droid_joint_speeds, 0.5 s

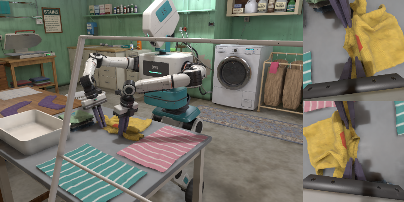R joints 102 21 -114 71 -55 69 -36, 531 -69 17, -10 28 -95, 96 -22 -17, 9. L joints 96 28 -101 80 -73 71 -42, 531 81 17, 0 -26 -97, -100 2 0, 14. Torso joints 214. Base. Camera 1339 941 553, -74 -60 -30, -63 78 -1

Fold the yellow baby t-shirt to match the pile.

[0.01, 0.01, 0.00, 0.01, 0.00, 0.00, 0.00, 0.97, 0.00, 0.00, 0.00, 0.00, 0.00, -0.01, 0.00, 0.95, 0.000, 0.000, 0.000, 0.000]
